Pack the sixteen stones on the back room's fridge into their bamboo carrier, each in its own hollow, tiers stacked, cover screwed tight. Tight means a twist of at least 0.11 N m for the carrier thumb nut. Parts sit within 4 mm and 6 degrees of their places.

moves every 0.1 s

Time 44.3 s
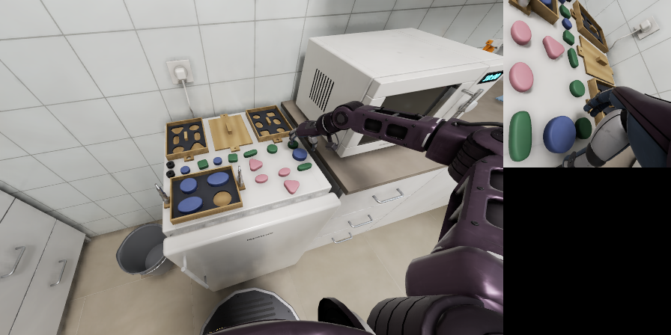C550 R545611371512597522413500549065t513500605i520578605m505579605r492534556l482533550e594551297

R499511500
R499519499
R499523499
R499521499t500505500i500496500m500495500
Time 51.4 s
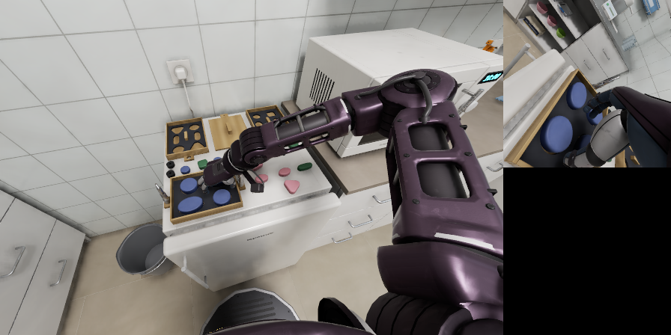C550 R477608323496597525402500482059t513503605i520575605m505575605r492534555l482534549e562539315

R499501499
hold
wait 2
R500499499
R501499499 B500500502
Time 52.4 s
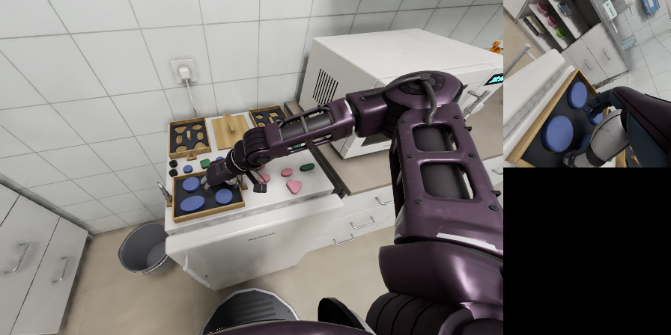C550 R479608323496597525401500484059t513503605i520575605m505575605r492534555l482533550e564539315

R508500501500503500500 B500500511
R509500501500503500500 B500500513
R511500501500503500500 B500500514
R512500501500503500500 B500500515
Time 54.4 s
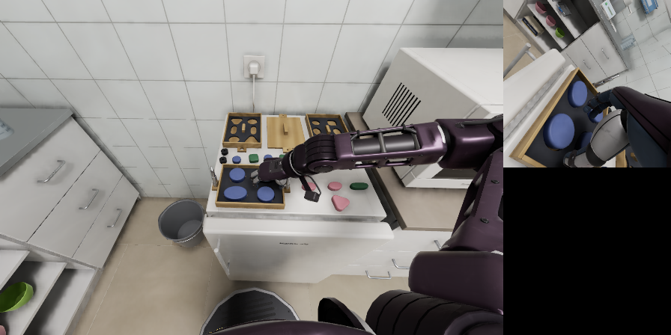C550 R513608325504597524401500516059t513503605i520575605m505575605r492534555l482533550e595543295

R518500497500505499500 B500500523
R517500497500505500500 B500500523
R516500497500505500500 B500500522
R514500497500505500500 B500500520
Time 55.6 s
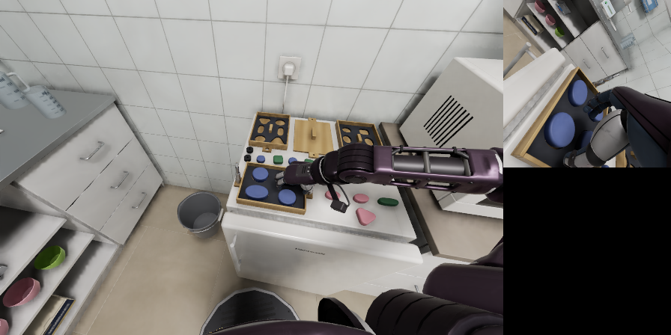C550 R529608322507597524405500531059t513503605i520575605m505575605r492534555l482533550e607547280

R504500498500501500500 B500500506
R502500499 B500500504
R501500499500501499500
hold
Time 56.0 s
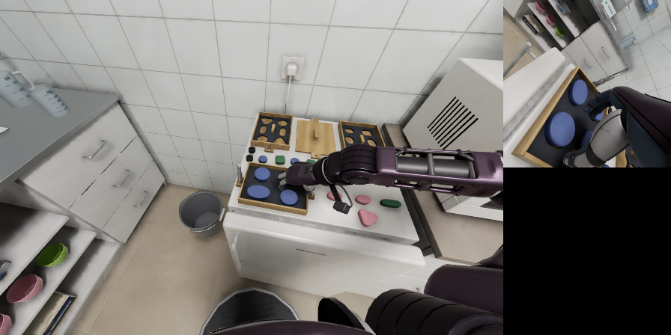C550 R530608322508597523405500532059t513503605i520575605m505575605r492534555l482533550e607548278

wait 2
Ri500501500
Rt499497500i498504500m499490497
Rt500492500i496509500m499471483
Rt500488499i494511499m499465468
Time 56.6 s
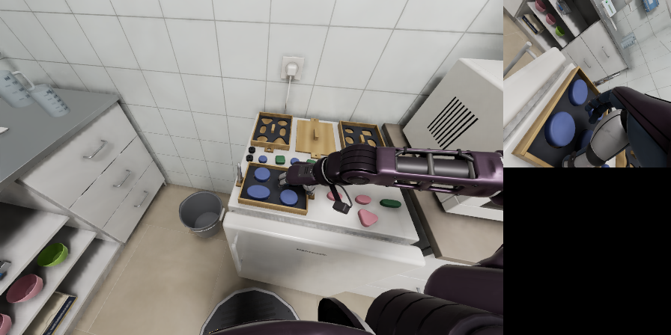C550 R530608322508597523405500532058t513498605i517582605m504554596r492534555l482533550e607548279

Rt500489498i494509498m500474465
Rm501489477
Rt500497499m501497490
Ri500501500m501499495
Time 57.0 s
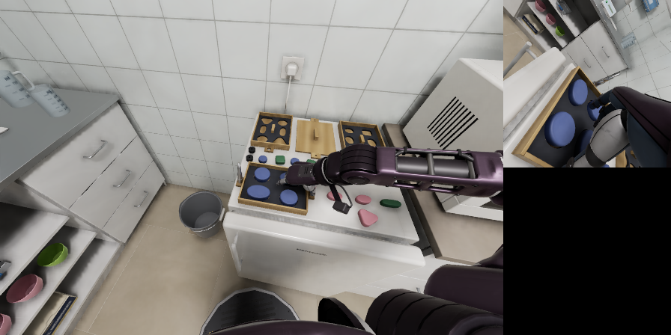C550 R530608322508597523405500532061t513490603i512589604m505536566r492534555l482533550e607548279

Rm500500496
hold
hold
R498500511499503500500t500517502i500488502
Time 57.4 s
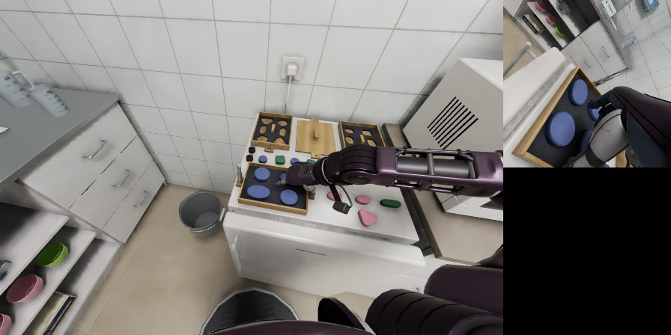C550 R530608322508597523405500532060t513490603i513589604m505537563r492534555l482533550e607548279

R497500524498507501500
R496499538496513502500t500514501i500487501
R495499547494519503500t500501500i500498500
R494498553493523504500t500507500i500492500m500500498r500500499l500500499
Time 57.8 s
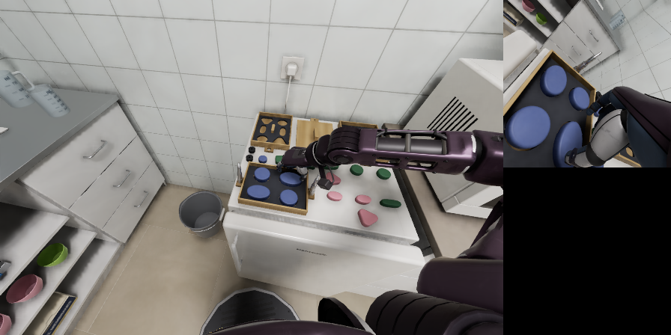C550 R529608338509598515414501551039t513504605i513576606m505537563r492534555l482533550e602546287

R494498555493526505500t500503500i500499500m500500499r500500501l500500501e476493530
R495498555493529506500t500509499i500494500m500500499r500500499l500500499e475495528
R496498556494532508500t500497500i500502500m500500501r500500501l500500501e473497527
R496498556494533509500t500503500i500494500m501500500r500500499l500500499
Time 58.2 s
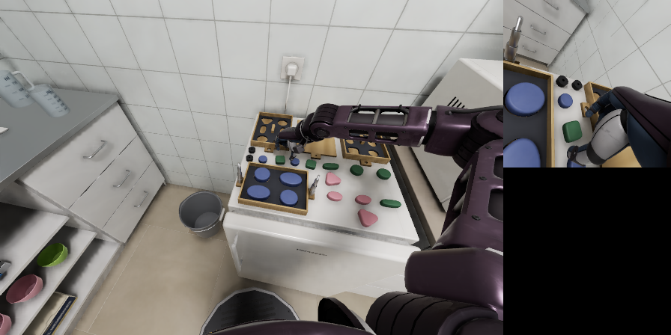C550 R527607360503600501441500581032t513509605i513572606m505537562r492534555l482533550e591544299

R496498555495533510500t500496500i500501500m500500501r500500501l500500501
R496499554497532510500
R496500554498532510500
R496500554499531510500e463508522
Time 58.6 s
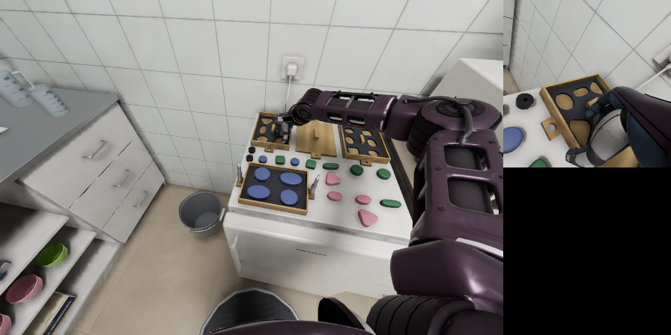C550 R525607382488599497481501598034t513507605i513572606m505537562r492534556l482533550e578546308

R496501554500529509500t500499500e458510522
R496502552501525508500e455513519
R496503548501521507500
R497504539502515505500
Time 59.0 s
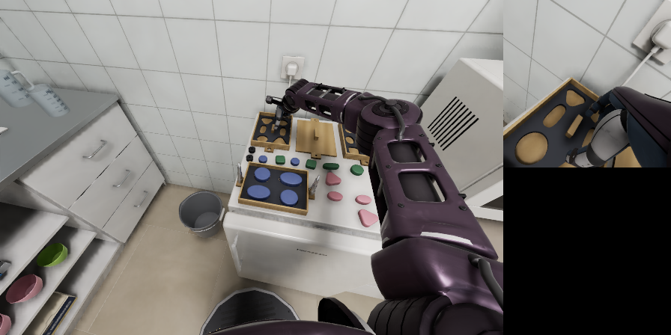C550 R523608402477597502513501599035t513507605i513572606m505537563r492534556l482533550e560551316

R498503527502510502500
R499502513
R499500504501502500500
hold
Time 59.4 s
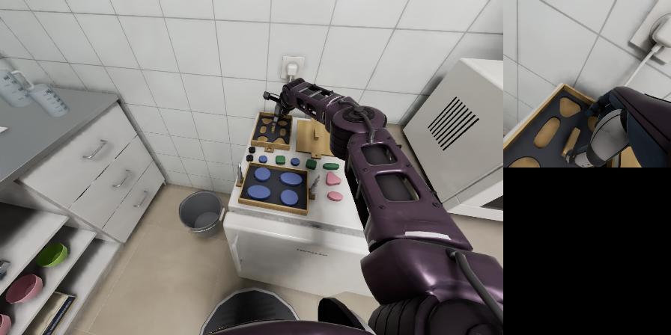C550 R523609408475597504519501598035t513507605i513572606m505537563r492534556l482533550e549556319

hold
hold
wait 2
R499498499
hold
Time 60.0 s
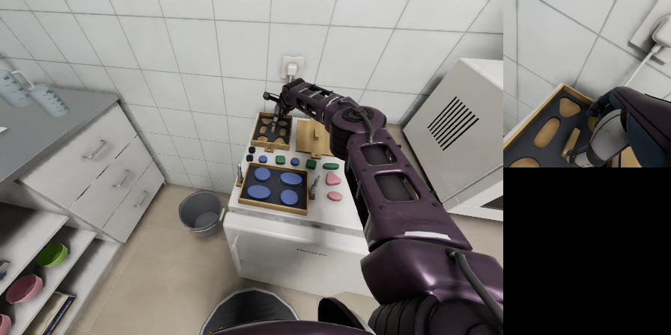C550 R523609408476597505519500598035t513507605i513572606m505537563r492534556l482533550e549556319

hold
hold
R500505498
R499511498
R499515498
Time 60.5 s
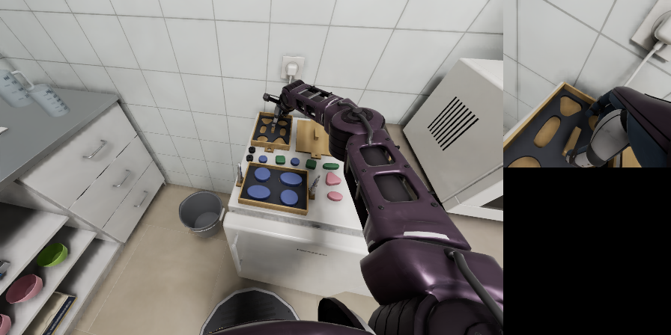C550 R523610408476597505519500598035t513507605i513572606m505537563r492534556l482533550e549557319

R499515499
R499515499
R499514498t500505500i500497500
R499513498
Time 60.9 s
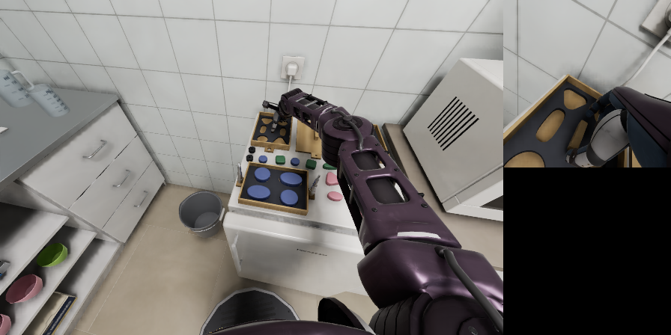C550 R523617408476597505519500598034t513507605i513572606m505537563r492534556l482533550e547561318

R500510499
R499506499t500504500i500497500
Rt500504500i500496500
hold
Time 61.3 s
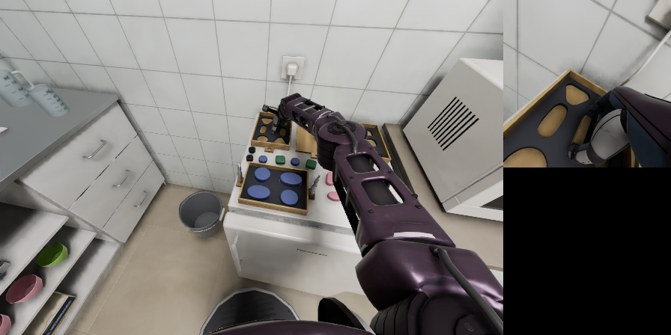C550 R523620408476597505519500598027t513512605i513568606m505537563r492534556l482533550e545564318

Rt500498500i500495500
Rt500504499i500495499r500500499
Rt501513498i501487498m500500498r500500498l500500498
Rt502523495i502480495m500500497r500500497l501500498
R499493498500499500500t502524495i503479495
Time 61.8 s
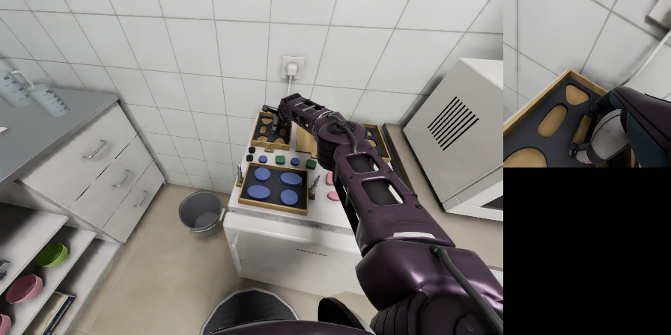C550 R523621408476597505519500598025t513513604i513565605m505537562r492534555l482533549e545564318

R499482496500497500500t502524494i503477494m500500497r500500498l501500498
R499469489501492500500m500500497r500500498
R499460477501486500500r500500498l500500498e548467494
R499457465500478500500m500500497r500500498l500500498e553467489
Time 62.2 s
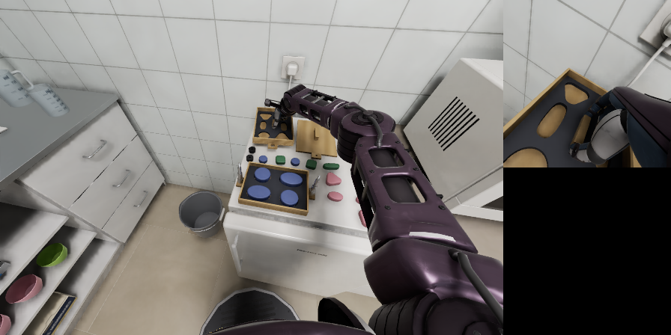C550 R522611404475597503509499600024t513514604i514565605m505537557r492534552l483533547e557555317

R497460458499473500500
R496465453499469500500i501477494m500500498r500500498l500500498
R495471451499466500500m500500498r500500498
R495474450500464500500
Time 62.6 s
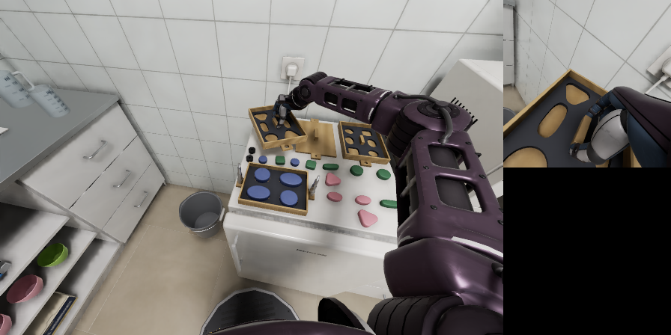C550 R521598386477597493470500595024t513514604i512565605m505537555r492533549l482533545e575549311

R495478449500464501500
R495482448499464501500m500501499r500501499l500501499
R495485447499464500500e517499488
R494488446499465500500e515500489
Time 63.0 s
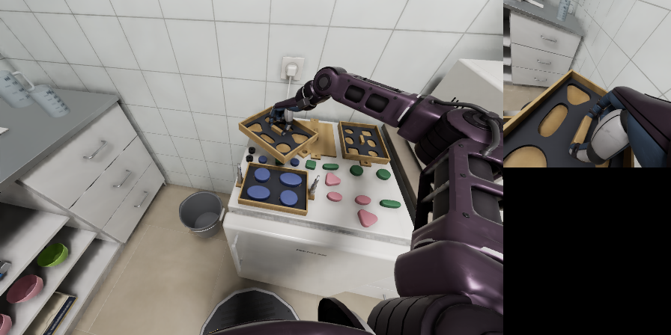C550 R520591366483597483428500570024t513514604i512565605m505537553r492534548l482534544e584549305

R494491444499466500500e513501490
R495497444499469500500r499501499l500501499e514503488
R495502445499473500500e513504489
R496506452499479500500e512506490
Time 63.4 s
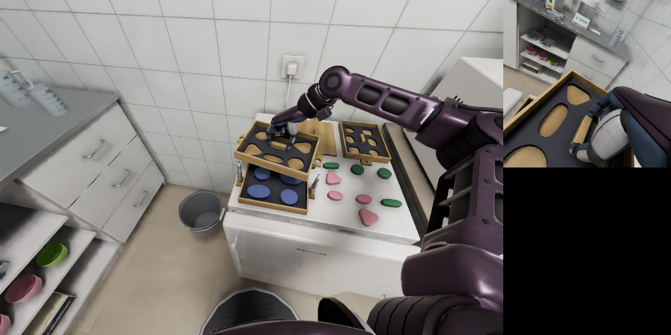C550 R519589344492597478406500534024t513514604i512565605m505538553r492535547l482535543e590548300

R496508465499485501500e507506493
R497508479499492500500e504505496
R498505490499496500500e502503499
Re501501499
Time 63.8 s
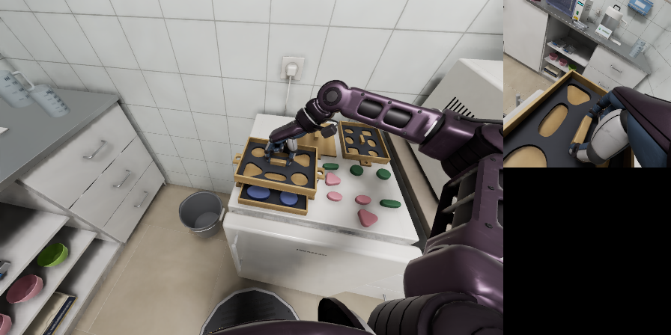C550 R518592334495597476402500521024t513514604i512565605m505538553r491535547l482535543e592551298

hold
hold
R499507498500499500500t501523494r500501499
R500516498501498500500
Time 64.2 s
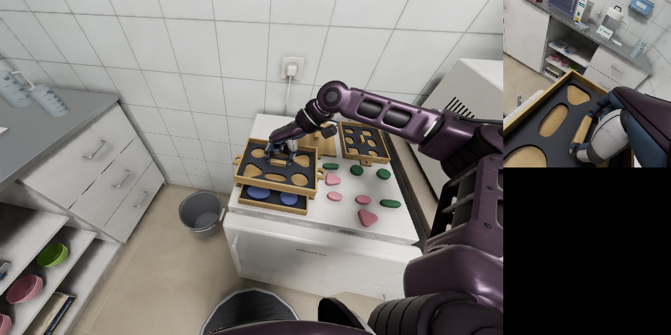C550 R518593334495597476402500520024t513514604i512565605m505538553r491535547l482535543e592551298

R500523499
R500524499
R499520499
R499515499
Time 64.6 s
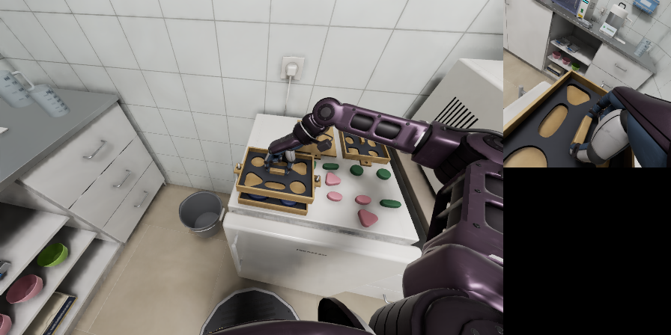C550 R518603334496597476402500518024t512514604i512565605m505538553r491536547l482535543e592556298

R499507499
hold
R500499499
hold
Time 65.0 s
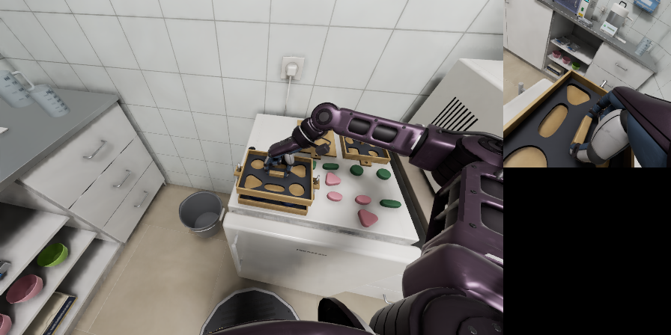C550 R518605334496597476402500518024t512514604i512565605m505538553r491536547l482535543e592556298

hold
Rt500524494i504477494
R499499499
R499500499
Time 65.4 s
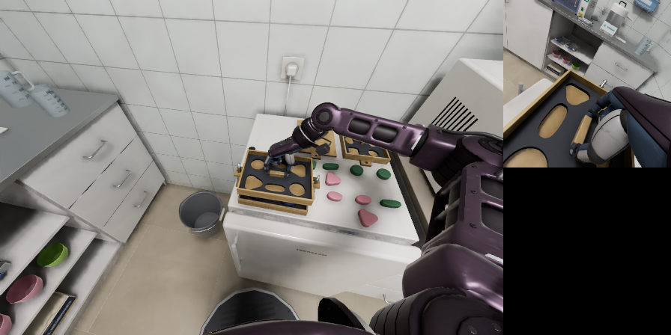C550 R518605334496597476402500518024t512514604i513565605m505538553r491536547l482535543e592556298

R499501499
R499502499
R499503499
R499503499500499500500
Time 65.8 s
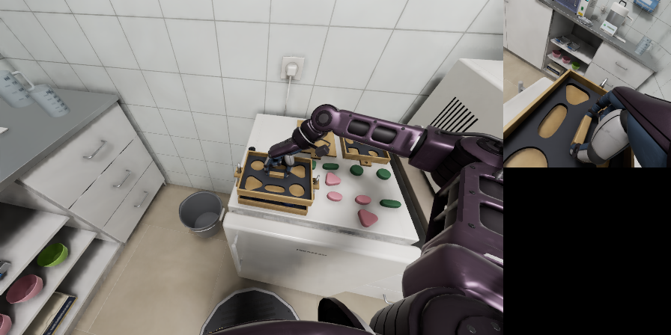C550 R518606334496597476402500519024t512514604i513565605m505538553r491536547l482535543e592557298

R499503499
hold
R499499499
hold
hold
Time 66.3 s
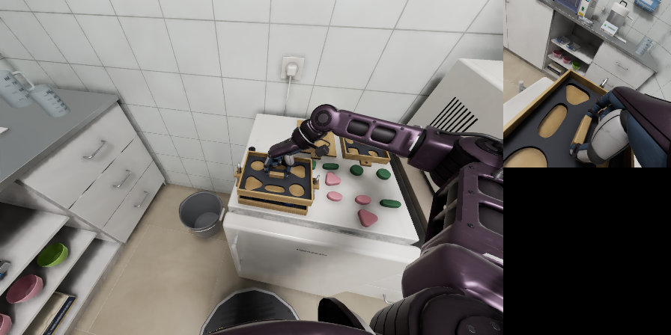C550 R518606334496597476402500518024t512514604i513565605m505538553r491536547l482535543e592557298

Rt501523494
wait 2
R498500499501496500500
R498500499501494501500
R498500499500498501500
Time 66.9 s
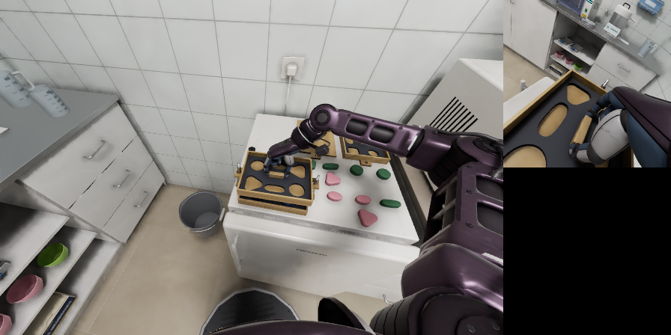C550 R518606334496597477401500514025t513514604i513564605m505538553r491536547l482535543e591557299

R498500499500504500500
R498500498500507500500
R498500498500507500500
R498500498500502500500
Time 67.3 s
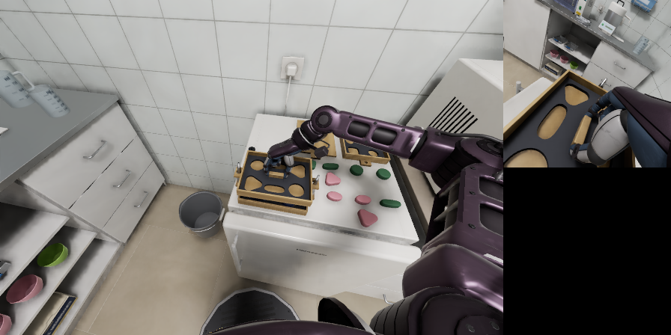C550 R518606334494597477402499521025t512514604i513564605m505538553r491536547l482535543e592557298

R498500498500496500500
R498500498500492500500t503524495
R499500498500492500500
R500501498500497500500
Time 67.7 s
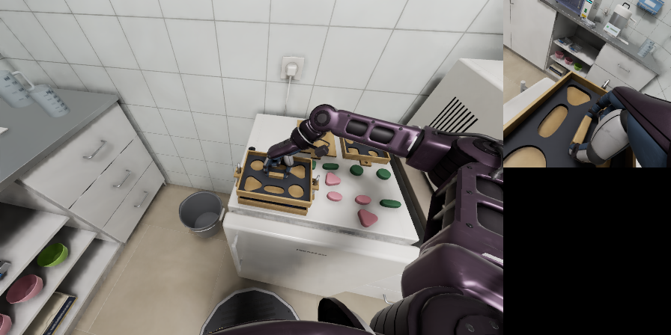C550 R518606333496597476401500514025t514514604i513564605m505538553r491536547l482535543e591558299

R501500499500503500500
R502500500500507500500
R502500500500508500500
R501499500501502500500
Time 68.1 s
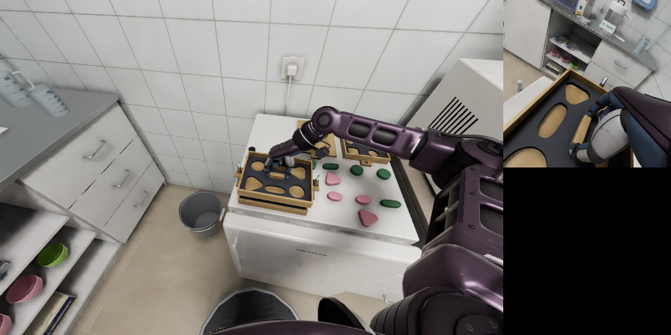C550 R519607334495597477402500522025t512514605i514564605m505538553r491536547l482535543e593558297

R500499499501496500500
R500499499500492500500
R500499498500492500500
R500499497500498500500
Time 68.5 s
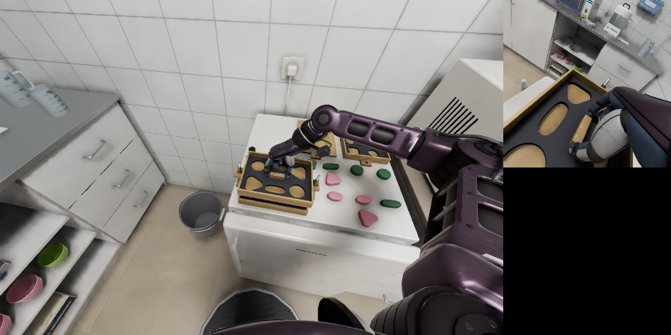C550 R519607334496597477401500515024t514514605i513565605m505538553r491536547l482535543e592558298

R499499497500504500500
R499499497500508500500
R499498498500507500500
R498498499500502500500
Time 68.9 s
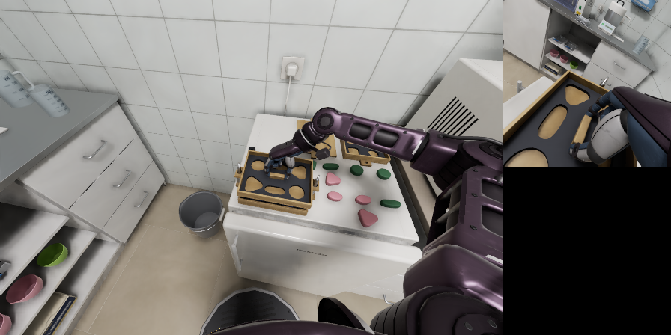C550 R519607333494597477402499521024t512515605i513565605m505538553r491536547l482535543e593558297

R498499500500496500500
R498499500
hold
hold
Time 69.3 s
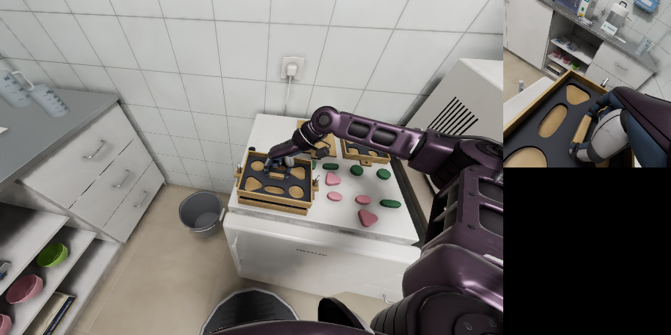C550 R519607333495597477402499518024t513514605i513565605m505538553r491536547l482535543e592558297

R499499499500503500500
R500499498500505499500e504494497
R500499498500501499500
R500498499500495500500
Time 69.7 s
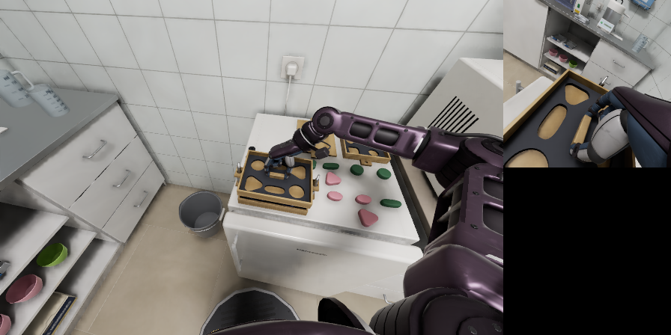C550 R519606333495597477402500521024t512514605i514565605m505538553r491536547l482535543e593556297

R500498500500492500500
R500499500500493500500
R500499500500498500500
R500499500500504500500
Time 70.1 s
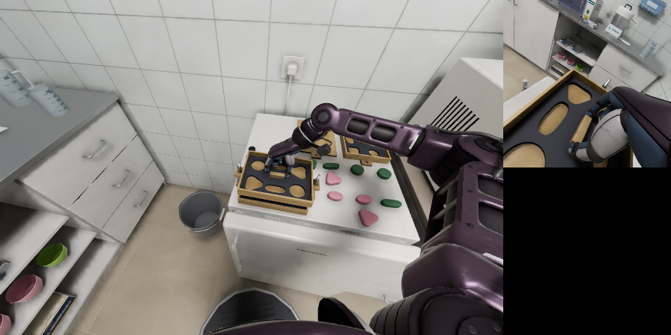C550 R519606334496597476401500514024t514514605i513565605m505538553r491536547l482535543e592557298

R500499500500507500500
R499499499500507500500
R498499499500502500500
R497499498500496500500
